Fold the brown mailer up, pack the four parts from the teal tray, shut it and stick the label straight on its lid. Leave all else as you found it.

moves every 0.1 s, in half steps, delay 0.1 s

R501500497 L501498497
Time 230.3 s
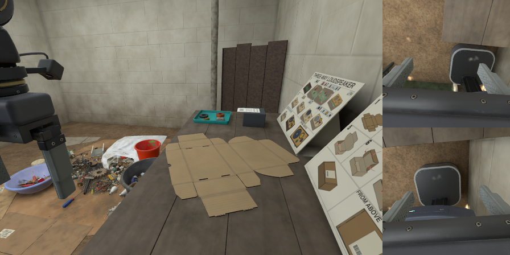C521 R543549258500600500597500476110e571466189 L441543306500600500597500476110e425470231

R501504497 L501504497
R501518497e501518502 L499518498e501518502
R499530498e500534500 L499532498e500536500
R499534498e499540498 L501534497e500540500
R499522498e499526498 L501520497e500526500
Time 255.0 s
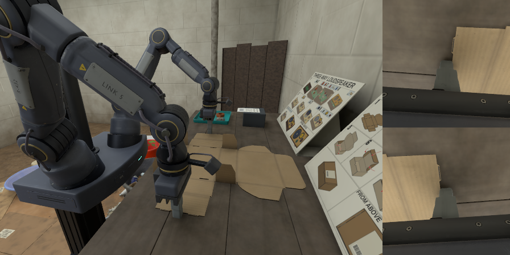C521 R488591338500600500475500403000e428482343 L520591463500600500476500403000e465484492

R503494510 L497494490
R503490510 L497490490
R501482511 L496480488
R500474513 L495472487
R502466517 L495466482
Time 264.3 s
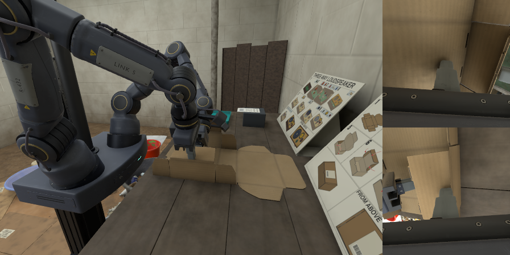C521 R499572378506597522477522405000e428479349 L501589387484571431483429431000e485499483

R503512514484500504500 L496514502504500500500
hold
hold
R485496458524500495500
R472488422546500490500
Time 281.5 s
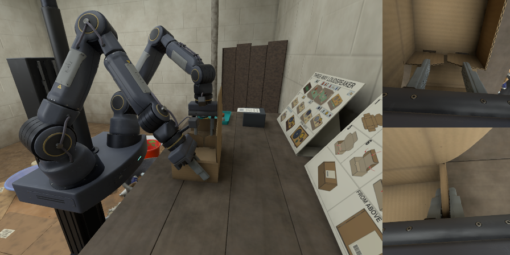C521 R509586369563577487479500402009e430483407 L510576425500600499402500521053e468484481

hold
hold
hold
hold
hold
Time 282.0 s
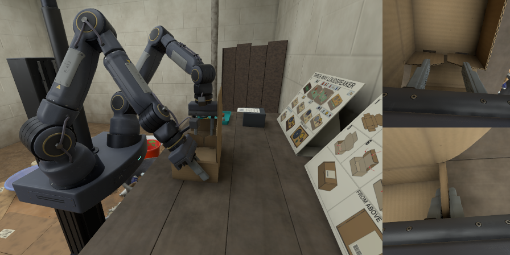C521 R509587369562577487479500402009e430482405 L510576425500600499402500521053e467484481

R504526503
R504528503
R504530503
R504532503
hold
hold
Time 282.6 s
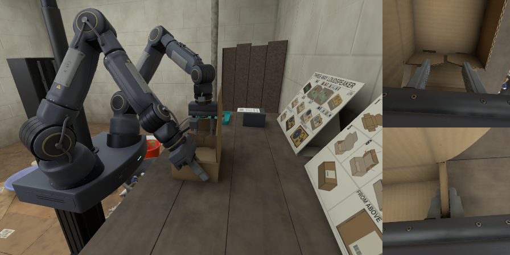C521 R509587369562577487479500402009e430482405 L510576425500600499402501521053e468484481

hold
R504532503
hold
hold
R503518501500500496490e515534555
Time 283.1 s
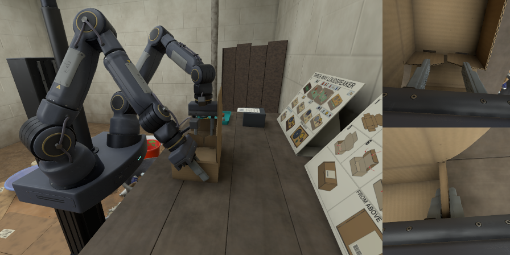C521 R509587369562578487479500402009e431482405 L510576425500600499402500521053e468484481

R503504501e504520538
R503502501e502518535
Re506518538
R504508503
R504514503
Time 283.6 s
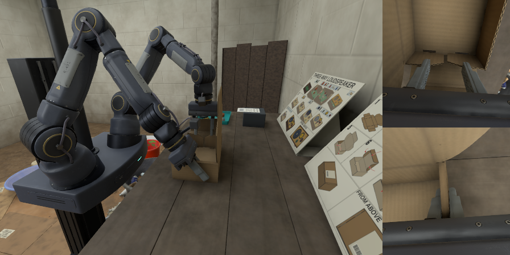C521 R509587369561578487479500402009e430482405 L510576425500600500402500522053e467484482

R504518503
R504522503
hold
hold
R504526503498500496506
R504528503
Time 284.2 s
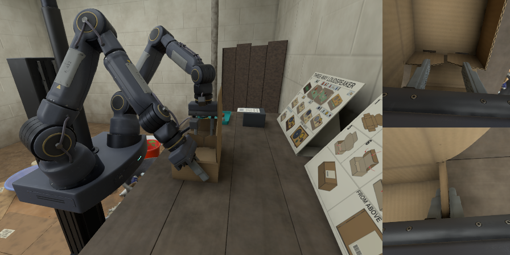C521 R509587369562578487479500402009e430482405 L510576425500600500402500522053e467484481

R504530503
R504532503
hold
hold
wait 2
R504532503500500496509
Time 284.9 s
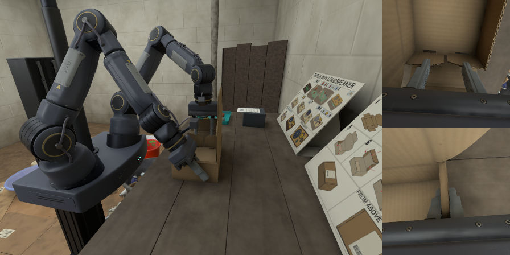C521 R509587369562578487479500402009e430482405 L510576425500600499402500522053e468484481

R504534503
R504534503498500496500
hold
hold
L496480497499494503460
L498446487496484504460
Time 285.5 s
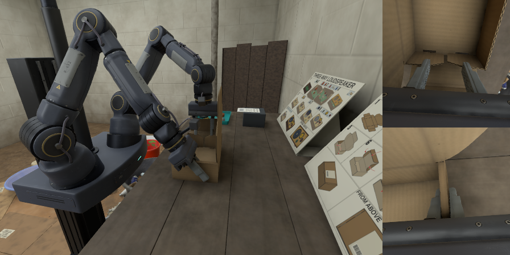C521 R509587370562578488478501402010e431482404 L510576425500600499402500521053e467484482

R503534501 L501446470488468508460
L503476461485454514500
R503502496500500500509 L502506504504508498460
L502512521511530490472
hold
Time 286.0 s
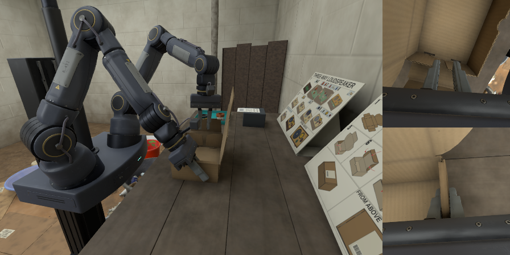C521 R509587369561579488478502402010e429480399 L510569423498600497401498512014e465483482

L498498501
hold
hold
L499500480492478506500
L500498460485456514500
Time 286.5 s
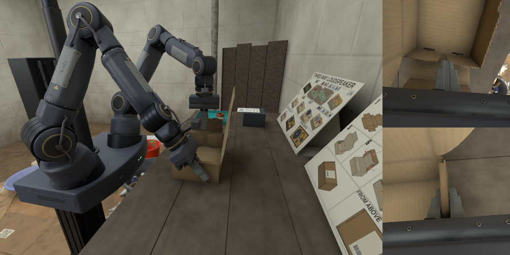C521 R509587369560579488478502402010e430480399 L510569423498600497401498512000e466483482

L500496451480446519500
L500496451480446519500
L501496453480446519500
L504494451480446519500
L504494451482446518500
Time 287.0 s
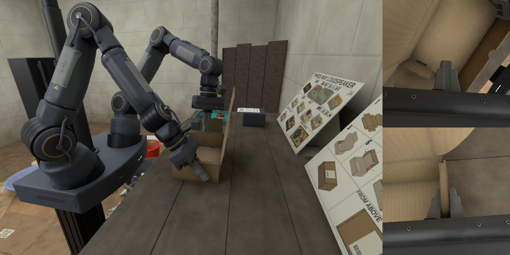C521 R509587369560579488478502402010e430480399 L511568411488596476408480466000e469485480

L503496449482446518500
L502496441480446519500
L499498431480446522500
L495500415481448525500
L491502399483450529500
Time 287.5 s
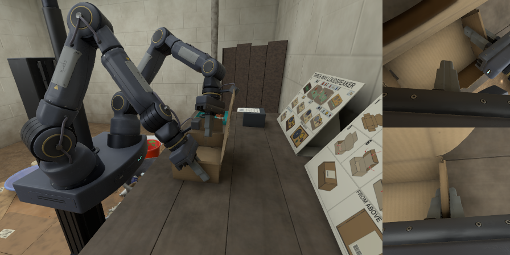C521 R509587369560579488478502402010e430480399 L512567395488588454440457433000e472486476

L489504389484452530500
L489508394483456529500
L490516413487466522500
L492522444492482511500
L495524471497492504500
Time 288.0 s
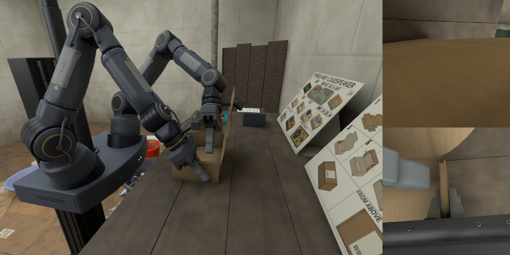C521 R509587369560579488478502402010e430480399 L510570370488578439480438424000e477491464

L495520491
L498510501
hold
hold
R498508501500500496508 L498510501
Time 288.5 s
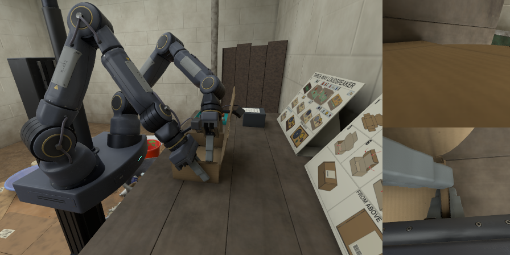C521 R509587369560579488478502402010e430480399 L510572367489577438483437425000e478492463

R500512500 L498514501
R499514503 L498518501
R499516503 L497520499
R499518503 L497522499
R498520501 L497522499
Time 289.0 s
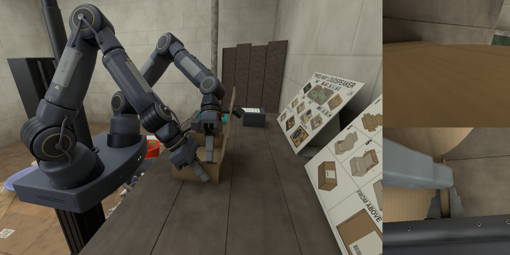C521 R509587369561579487478502403010e431481401 L510572367490577437483436425000e478493463

hold
L498522501503502501500
hold
hold
hold
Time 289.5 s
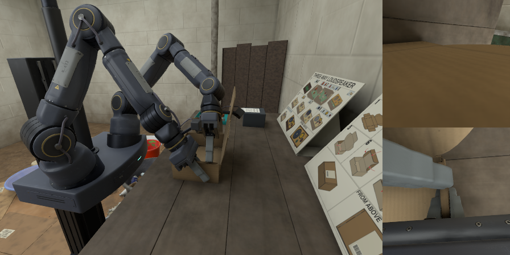C521 R509587369560579487478501403010e431481401 L510573367490577437482436425000e478493463

R501518502
hold
hold
hold
R501520502 L497524499
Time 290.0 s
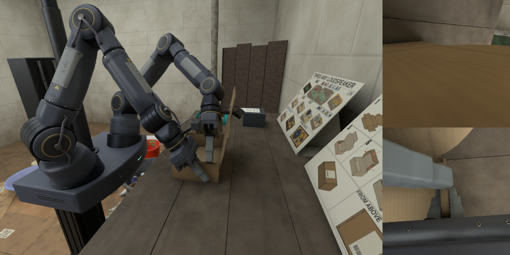C521 R509587369560579487478502403010e431481400 L510573367490577436482436425000e478493463

R501524502 L497526499
R501526502 L497528499
R501528502 L498530501
hold
hold
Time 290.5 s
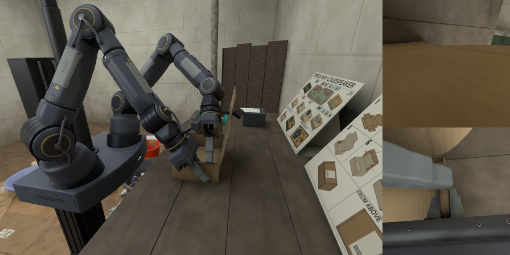C521 R509588369560579488477503403010e431481400 L510573367490576436482435426000e479493463

hold
hold
hold
hold
hold
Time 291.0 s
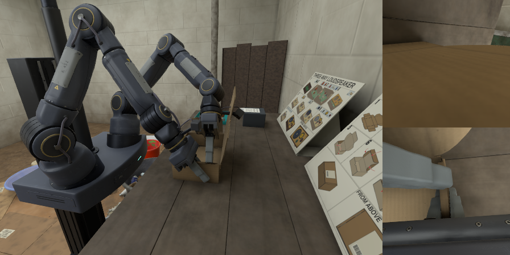C521 R509588369560579488477503403010e431481400 L510573367490576436482435426000e479493463

R501530502 L498530501
R501532502 L498532501
R501534502 L498534501
R501536502496496497500 L498536501
hold
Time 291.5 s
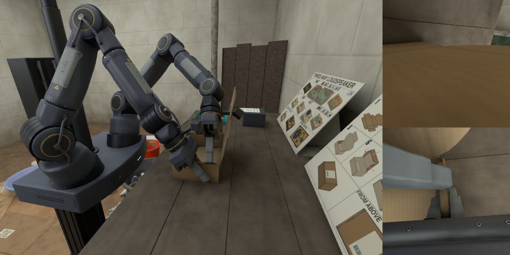C521 R509588369561579488476503403010e432481400 L510573367490576436482435426000e479493463

hold
hold
R500536500496494497490
hold
hold
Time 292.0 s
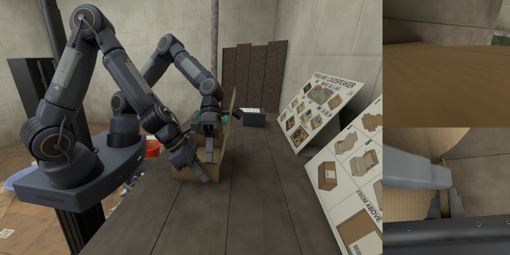C521 R509588369561579488476504403010e432481400 L510573367490576436482435426000e479494463

hold
hold
hold
R499536503495496498500
hold
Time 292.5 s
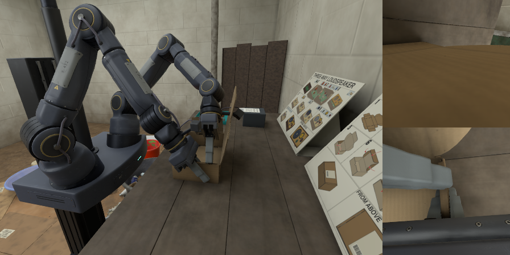C521 R509588369561579488476504403009e432481400 L510573367490576436482435426000e479494463

hold
R499528503496496497509 L499526503
R499522503 L498520501
R499514503 L498512501
R499508503 L498506501
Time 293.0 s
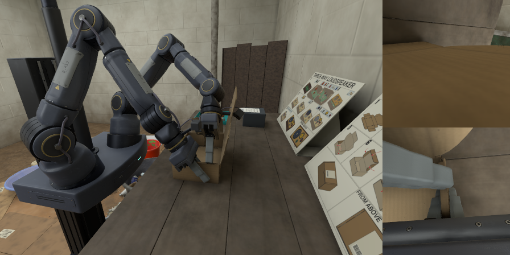C521 R509588369560579487477501403009e431481401 L510573367490576436483435426000e479493463

R499502503 L498500501
R499496503 L498498501
R499496503 L498496501
R499496503
hold
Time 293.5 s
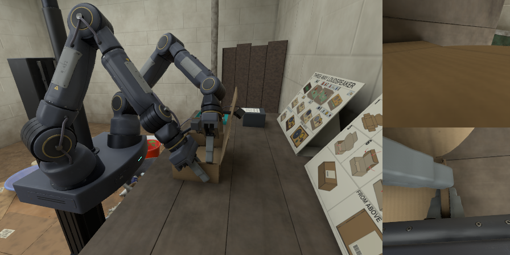C521 R509587369561578488478502403010e430480401 L510572367489577438483437425000e478492463

hold
L498500501
hold
R499500503499500498490
Re504508516 Le493496490
Le482490478
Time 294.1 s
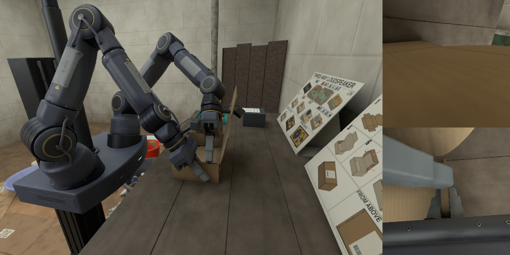C521 R509587369561578487478501403010e430481401 L510572367489577438482437425000e478492463

Re505510518 Le478486471
Re505510520 Le478486471
Re505510522 L498500501e477488469
R501502502e506512521 L501494524504500498540e477484489
R500506500e511520535 L503480568512500496500
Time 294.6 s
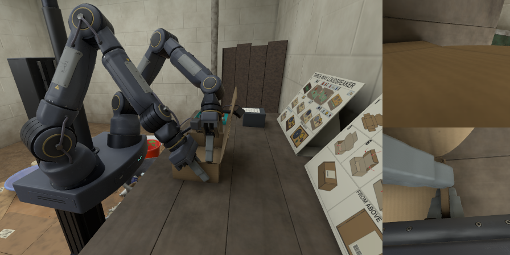C521 R509587369561578487478501402009e430480401 L510572367489577438482437425000e472489456

R500508500e515526546 L506470609520500495500
R500510500e515526548 L506466623528500493500
Re515526542 L506466623534498492500
R500512500 L508468622538498490500
R500512500501500497500 L508468626538500490500
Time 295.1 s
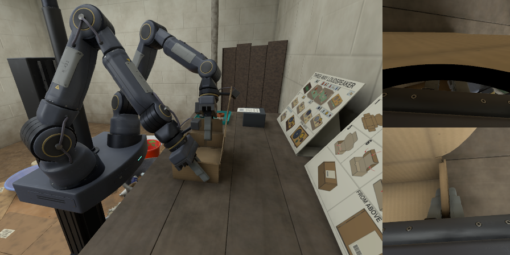C521 R509587369561578487478501402009e430481401 L511565393494588453480453414025e460479465

L509466628537500488500
L510474622528500493500
L512484622516500501500
L515498622504500507500
L516506620495502512500
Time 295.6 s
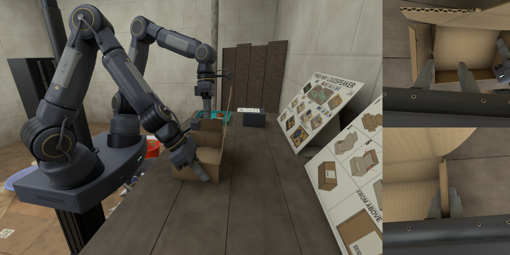C521 R509587369561578487478501402009e430481401 L514558425500597477478477405040e450474476

L515520605488502511500
L513542574482502509500
L507568546479502506500
L504590521478500505500
L498588496476500505500
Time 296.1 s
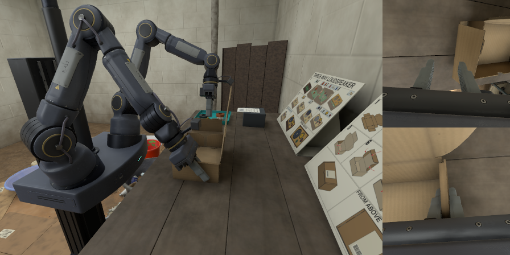C521 R509587369561578487478501402009e430481401 L518567449492593464479463409040e454477486

L494570474468500507500
L490530458470500506500
L486490451484500504500
L485464445
L484462441500500500500
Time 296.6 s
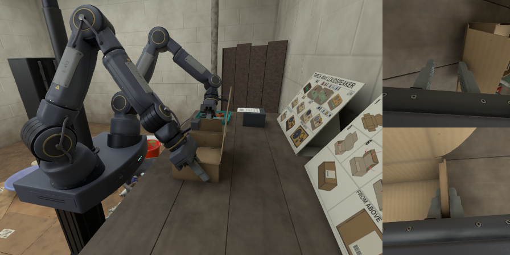C521 R509587369561578487478501402009e430481401 L516580443487582444481443420040e464483487

L483474439
L483486439
L485496438
L485504440502500499500
L486508451512496489500
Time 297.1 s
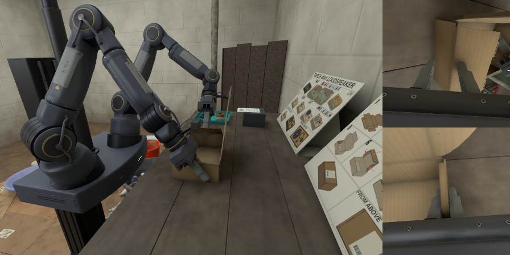C521 R509587369561578487478501402009e430481401 L512574426487582444481443420040e462480482

L495510471532488470500
L503508487546484454500e433464447
L505508488550486448500e432470431
R500510500 L510512488544488444500e438480422
L519520488533492441500
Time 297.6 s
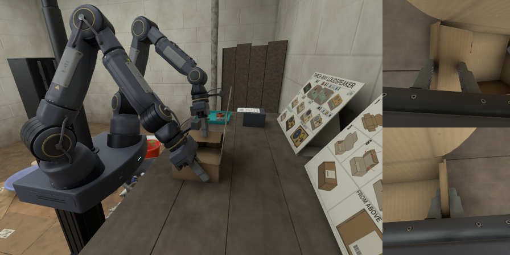C521 R509587369561578487478501402009e430481401 L512576421521595476478481404041e447473468

L523528488519496444500
L526534489503498449500
L527532495494500461500
L527526504493502477500
L523516511496500488500
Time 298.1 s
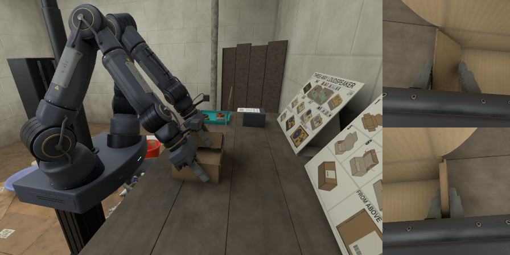C521 R509587369560579486477501403009e430481401 L518583419559580487477500403041e435476442

hold
hold
L502500504
hold
hold
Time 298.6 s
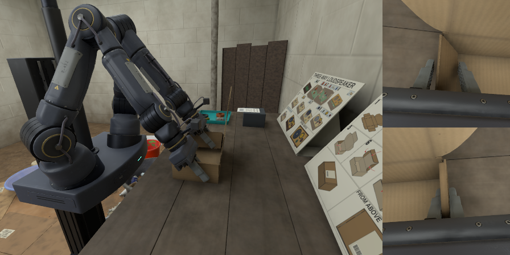C521 R509587369561579487478501402009e430481401 L521585420562577485477499403040e436478438

hold
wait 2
L501500506500500500460e505498506
L502502508e508498507
R500506500499500494500 L503502510e507500505
R499502498495502491500 L504502512e505500502
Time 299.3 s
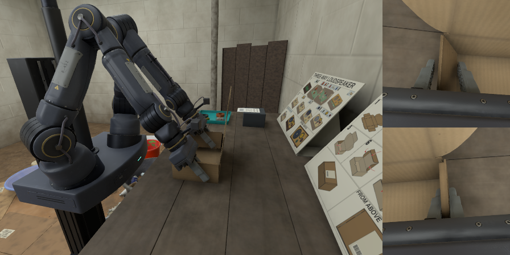C521 R509587369561579487478501402009e430481401 L521585421562577484477499403031e437478439

R498500496 L502502513e505500502
L497504504e504502498
R500502500498500492500 L496506500502500499500e503504496
L497508499e505502497
Le507504496
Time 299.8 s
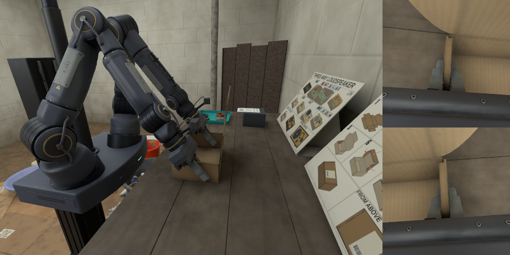C521 R509587369562578486478500403009e430482404 L522585423563576485477500403008e438478440

hold
L497508499
hold
hold
hold
